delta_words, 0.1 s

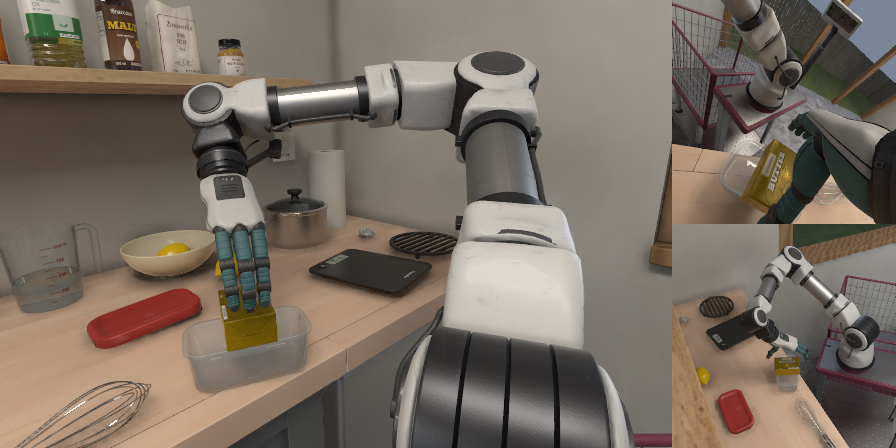R -117 198 475, 0 100 0, 34 0 -94, 96, tips 15 -25 115, 21 119 116, 4 119 118, -13 119 114. Camera 1239, -1 26 97, 100 3 0

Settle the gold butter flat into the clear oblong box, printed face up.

R down 25 near 1 tipaway 0t500500500i500499500m500500500r500500500
